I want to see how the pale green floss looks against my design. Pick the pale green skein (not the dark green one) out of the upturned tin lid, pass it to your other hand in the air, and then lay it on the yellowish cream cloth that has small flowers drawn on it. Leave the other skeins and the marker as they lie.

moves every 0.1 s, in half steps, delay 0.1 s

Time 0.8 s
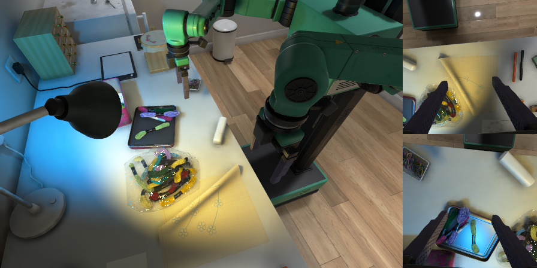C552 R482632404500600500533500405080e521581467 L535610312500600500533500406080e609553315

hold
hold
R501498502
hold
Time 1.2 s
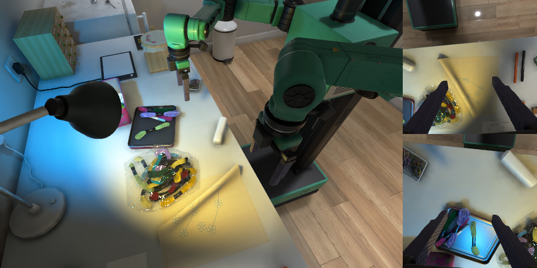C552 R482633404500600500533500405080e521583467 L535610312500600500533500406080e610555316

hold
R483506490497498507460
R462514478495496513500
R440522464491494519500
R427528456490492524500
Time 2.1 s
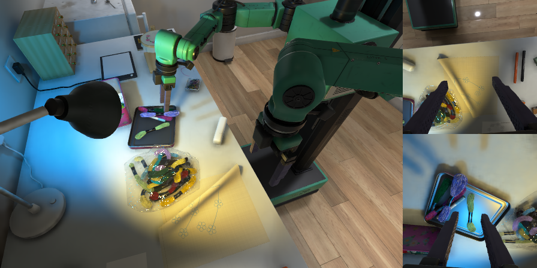C552 R462641392479597491540499408040e521588456 L535611312500600500533500406080e610555316

R458560476495498513500
R472556485496498508500
R485544493497498507500
R492530499496500505500e500510490
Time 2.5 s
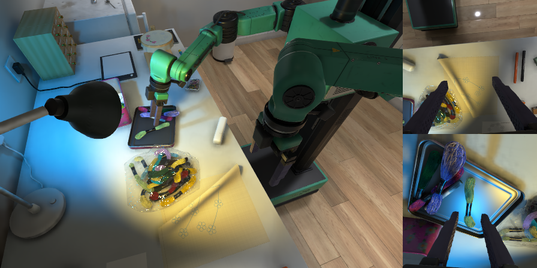C552 R452655386471595486543500410040e522595447 L535611312500600500533500406080e610555316

R497514500
hold
hold
hold
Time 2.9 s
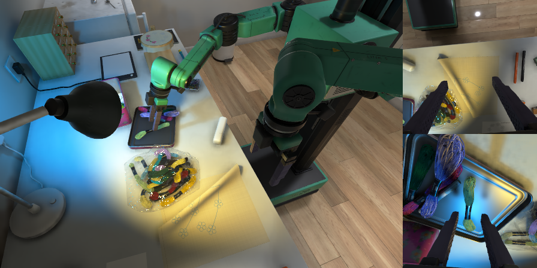C552 R451658385469594485542500409040e522596447 L535610312500600500533500406080e610555316

hold
hold
R503498505
hold
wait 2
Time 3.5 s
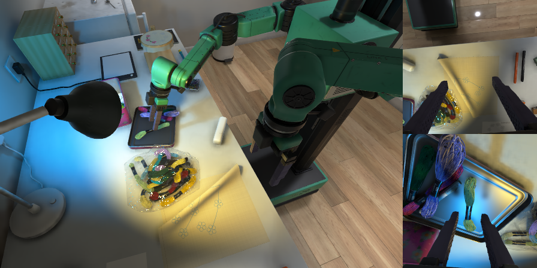C552 R451658385469594485542500409040e522596448 L535610312500600500533500406080e610555316

R502500503
R501504504
R502508506501500502500
R502510506
R501510504
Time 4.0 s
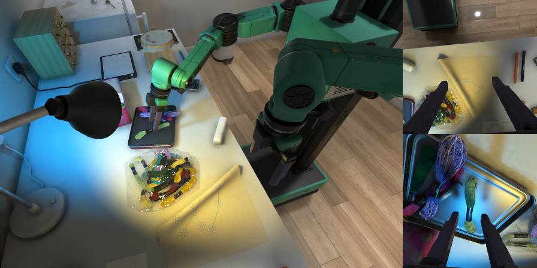C552 R451659386469594486542500409040e522596448 L535610312500600500533500406080e610555316

R501510504
R502510503
R501508504
R502508503
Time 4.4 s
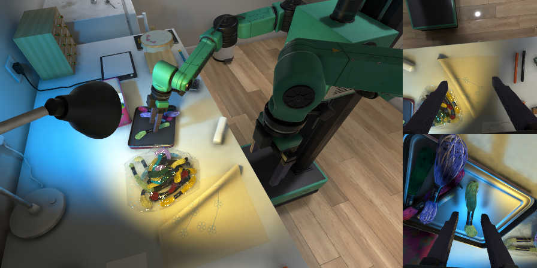C552 R451662386469594486542500409040e523598448 L535610312500600500533500406080e610555316

R502510503
R501510502
R501510502
R503510500
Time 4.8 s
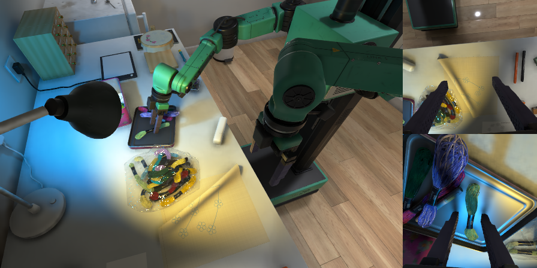C552 R451664386469594486542500409040e523598448 L535610312500600500533500406080e610555316

R504508502
R504510502
R501500502500500500500
hold
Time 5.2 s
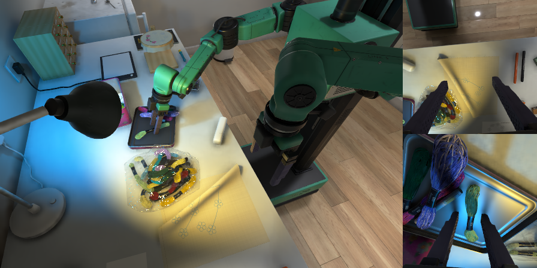C552 R451665386468594485542500409040e523599448 L535610312500600500533500406080e610555316

hold
R504500502
hold
hold
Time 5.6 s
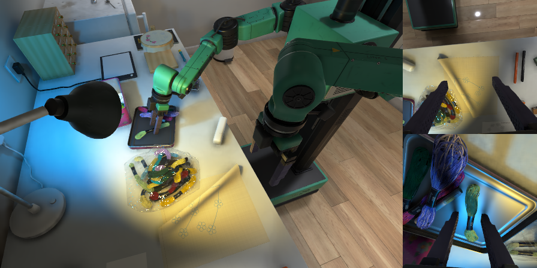C552 R451665386468594485542500409040e523599448 L535610312500600500533500406080e609555316

hold
R504498502
R504496502
hold
R502496503
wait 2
R502498503500500500460
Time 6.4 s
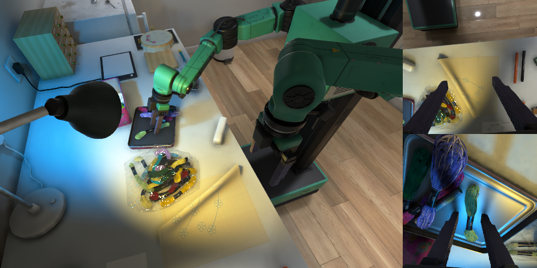C552 R451664386468594486542500409040e523599448 L535610312500600500533500406080e610555316

hold
R501498502
hold
hold
hold
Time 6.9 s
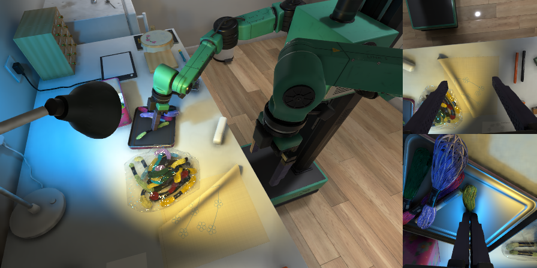C552 R451664386468594486542500409002e523599448 L535610312500600500533500406080e610555316

R502494503
R502478503
R504458502500498500500
R510434497499494498500
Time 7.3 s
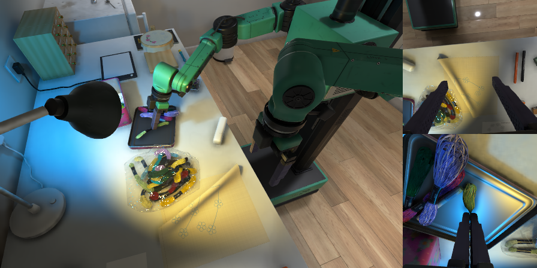C552 R451660386468594485543500410001e522597449 L535611312500600500533500406080e610555316

R519418492499486498500 L502498503
R534410483497476500500 L499498508501508504500
R544414476497468500500 L495500513502516506500
R547436476497464500500e498470518 L491502519503522510500
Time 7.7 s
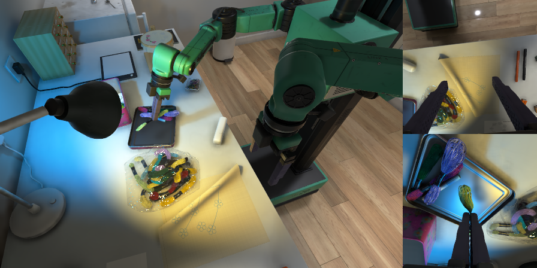C552 R456644383470593480554499416001e521592453 L534611313498600501529501404080e610555315

R543462477496462501500 L489504523504528512500
R543478477496462501500 L487504524505532514500
R543486477496464501500 L487504524505532514500
R544490476496464501500 L489504525505532514500
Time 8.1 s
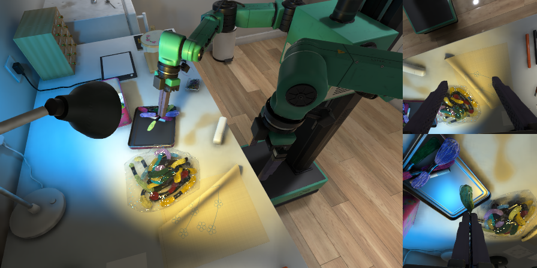C552 R465637378476593470575498434001e521588457 L532612317490599505508505400080e612558314

R544492476496462501500 L489502525505532514500
R547492476496462501500 L487502526505532514500
R547494476497462500500 L489504525505532514500
R547494476497464500500 L489504525505530514500
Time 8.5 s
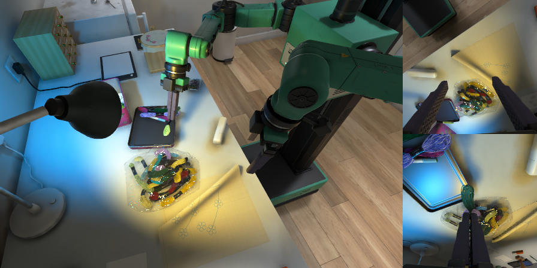C552 R476635372486591462592497460001e521589459 L528613323482598512480509402080e614561312

R547494476496464501500 L489502525505530514500
R547492476496462501500 L490502527505532514500
R545492478494462499500 L490502527505532514500
R547492479496464501500e499500488 L489504525505532514500
